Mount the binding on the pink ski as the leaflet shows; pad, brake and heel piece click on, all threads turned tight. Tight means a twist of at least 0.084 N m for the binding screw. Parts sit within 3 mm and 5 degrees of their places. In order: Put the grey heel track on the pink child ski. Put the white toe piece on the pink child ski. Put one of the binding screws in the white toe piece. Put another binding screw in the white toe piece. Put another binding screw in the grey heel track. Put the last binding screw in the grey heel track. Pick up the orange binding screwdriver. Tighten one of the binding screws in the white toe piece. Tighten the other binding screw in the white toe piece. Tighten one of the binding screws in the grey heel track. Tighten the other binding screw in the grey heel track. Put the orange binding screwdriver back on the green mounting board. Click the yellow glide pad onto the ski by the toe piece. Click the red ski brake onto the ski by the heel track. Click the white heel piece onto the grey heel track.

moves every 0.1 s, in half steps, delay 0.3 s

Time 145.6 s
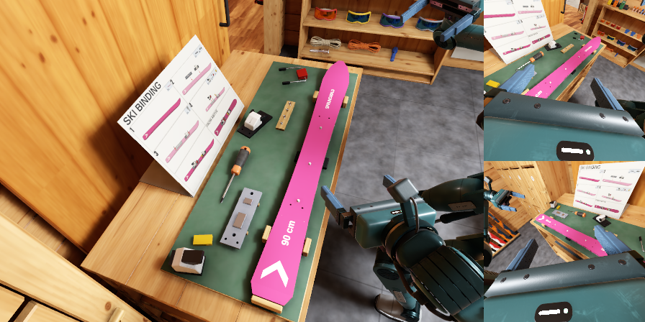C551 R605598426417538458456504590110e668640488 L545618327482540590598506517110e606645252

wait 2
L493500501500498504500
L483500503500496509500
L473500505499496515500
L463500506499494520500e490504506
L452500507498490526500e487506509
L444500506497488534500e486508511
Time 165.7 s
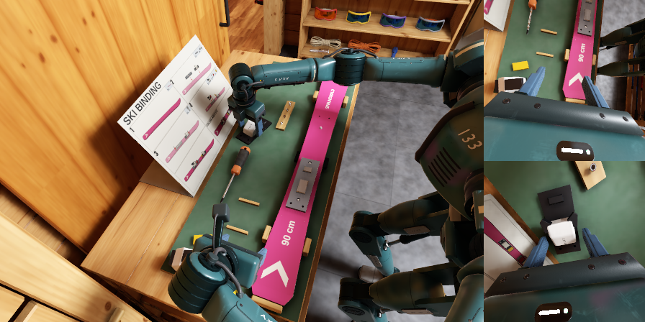C551 R497678427507599507574499433067e568627430 L493647312526579555591499459072e540615239

hold
R500500500498502499460
R500500500498502499460
R500500500500500500460
hold
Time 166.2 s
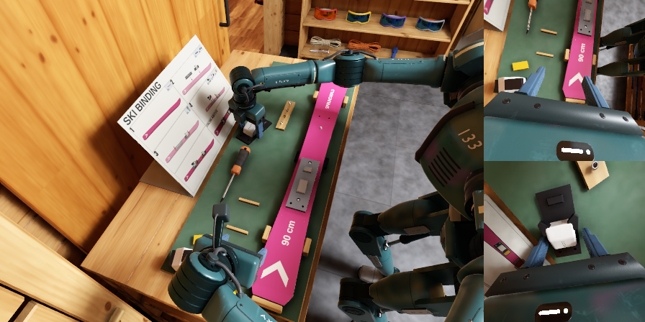C551 R497680427507599507574499433067e568628430 L493647312526579555591499459072e540615239

hold
hold
R500500500500500500460
R500500500500500500460
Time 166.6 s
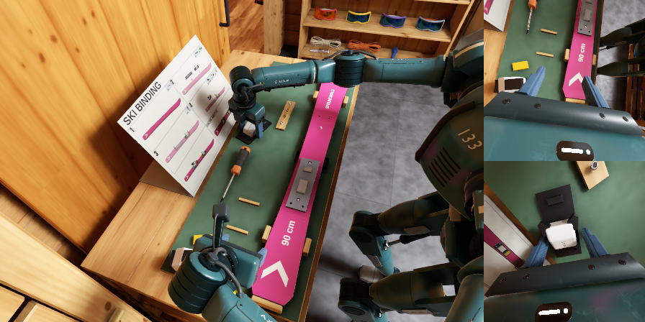C551 R497680427508599507574499432067e568628430 L493647312526579555591499459072e540615239

R500500500500500500460
R500500500500500500490
R500500500500500500490
R500500500500500500490
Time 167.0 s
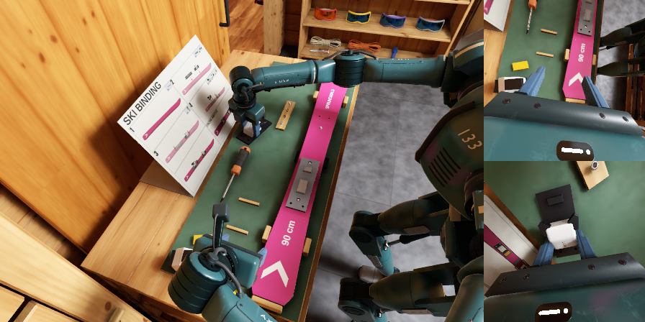C551 R497680427508599507574499432042e568628430 L493647312526579555591499459072e540615239

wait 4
R500482500500498500500
R502466501500494500500
R508462502500482500500
R515472501500470500500
R518482500500464500500
R518490500500462500500
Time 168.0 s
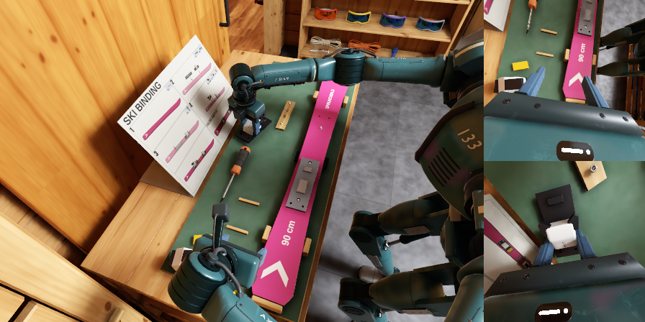C551 R497677427507599507575499434042e568627431 L493647312526579555591499459072e540615239

R518494500498462499500
R518494500498462499500
R518494500500462500500
R520496501500462500500
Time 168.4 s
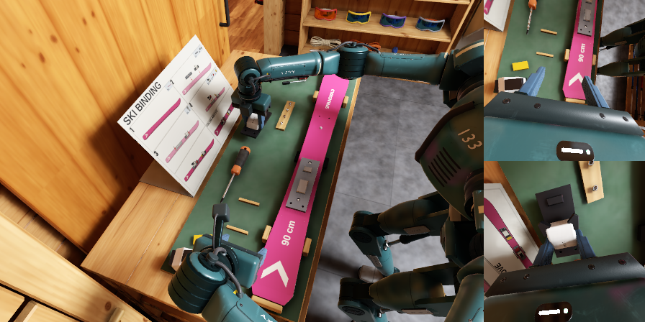C551 R501672427505600509589500455042e571627437 L493647312526579555591499459072e540615239

R518498500501464498500
R518498500501464498500
R518496500500462500500
R518496500498462499500
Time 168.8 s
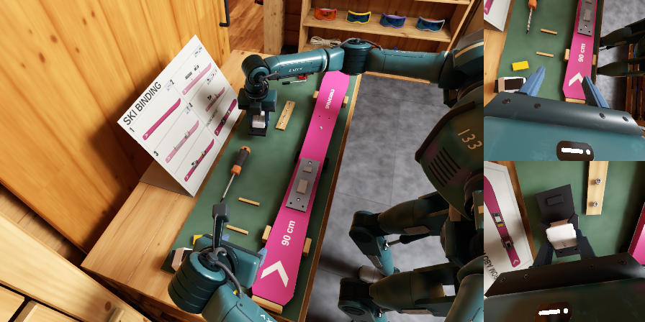C551 R505671427502600509598500482042e575627443 L493647312526579555591499459072e540615239

R518498500498464499500
R518498500500464500500
R518496500500462500500
R518496500500462500500
